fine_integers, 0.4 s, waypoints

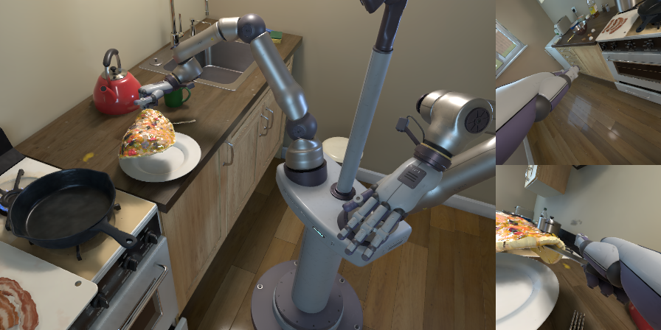R 490 -514 77, 52 29 -80, 85 -14 50, 0, tips 60 110 86, 22 29 72, 5 26 64, -11 23 54. L 281 350 269, 1 0 -100, -99 -15 -1, 34, tips 61 -114 82, 33 -159 106, 6 -170 111, -22 -160 106. Camera 778 627 840, -41 -64 -65, -86 51 4
48971,-51419,7734,20740,19504,9161,0,5973,10961,8575,2221,2939,7166,550,2591,6369,-1093,2312,5421,28052,34961,26927,-23793,20408,-157,3376,6139,-11428,8174,3348,-15889,10553,550,-17019,11080,-2224,-16039,10632

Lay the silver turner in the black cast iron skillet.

44709,-52671,3748,21191,20281,6516,0,6016,10971,8572,2233,3105,6688,550,2774,6144,-1091,2507,5219,28051,34969,26928,-23787,20404,-149,3375,6140,-11475,8189,3332,-15864,10510,550,-16984,11114,-2202,-16038,10636
